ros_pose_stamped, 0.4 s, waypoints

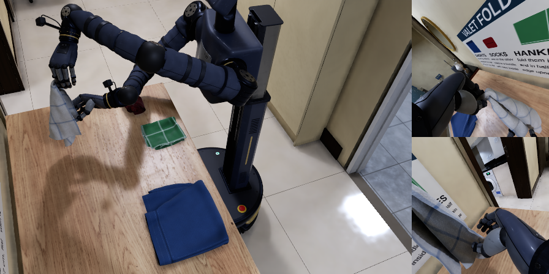R 635 42 976, 81 41 -41, 45 -89 0, 33, tips 15 23 125, 21 71 125, 4 70 125, -13 69 122, -28 71 109. L 638 89 1171, 10 22 -97, -42 -88 -24, 0, tips 15 -35 125, 22 -49 125, 2 -47 126, -12 -46 122, -28 -48 109. Base. Camera 552 1165 2046, -25 -62 -74, -95 31 6
right_pose: {position: {x: 0.6347, y: 0.0416, z: 0.9758}, orientation: {x: -0.817, y: -0.192, z: -0.529, w: 0.128}}
right_gripper: {position: 0.0330}
right_thumb: {thumb_x: 0.0148, thumb_y: 0.0228, thumb_z: 0.1246}
right_index: {index_x: 0.0209, index_y: 0.0713, index_z: 0.1249}
right_middle: {middle_x: 0.0041, middle_y: 0.0703, middle_z: 0.1252}
right_ring: {ring_x: -0.0128, ring_y: 0.0693, ring_z: 0.1219}
right_little: {little_x: -0.0280, little_y: 0.0711, little_z: 0.1091}
left_pose: {position: {x: 0.6378, y: 0.0894, z: 1.1705}, orientation: {x: -0.968, y: 0.219, z: -0.027, w: 0.119}}
left_gripper: {position: 0.0000}
left_thumb: {thumb_x: 0.0145, thumb_y: -0.0347, thumb_z: 0.1251}
left_index: {index_x: 0.0220, index_y: -0.0489, index_z: 0.1252}
left_middle: {middle_x: 0.0021, middle_y: -0.0474, middle_z: 0.1260}
left_ring: {ring_x: -0.0125, ring_y: -0.0464, ring_z: 0.1218}
left_little: {little_x: -0.0279, little_y: -0.0485, little_z: 0.1090}
base: {forward: 0.0000, left: 0.0000, turn_left: 0.000}

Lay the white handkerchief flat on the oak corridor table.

right_gripper: {position: 0.0199}
right_thumb: {thumb_x: 0.0148, thumb_y: 0.0303, thumb_z: 0.1246}
right_index: {index_x: 0.0208, index_y: 0.0657, index_z: 0.1259}
right_middle: {middle_x: 0.0041, middle_y: 0.0622, middle_z: 0.1252}
right_ring: {ring_x: -0.0128, ring_y: 0.0595, ring_z: 0.1219}
right_little: {little_x: -0.0271, little_y: 0.0631, little_z: 0.1091}
left_pose: {position: {x: 0.6376, y: 0.0895, z: 1.1708}, orientation: {x: -0.968, y: 0.219, z: -0.027, w: 0.119}}
left_thumb: {thumb_x: 0.0190, thumb_y: -0.0707, thumb_z: 0.1085}
left_index: {index_x: 0.0183, index_y: -0.0298, index_z: 0.1162}
left_middle: {middle_x: 0.0055, middle_y: -0.0376, middle_z: 0.1203}
left_little: {little_x: -0.0278, little_y: -0.0484, little_z: 0.1089}
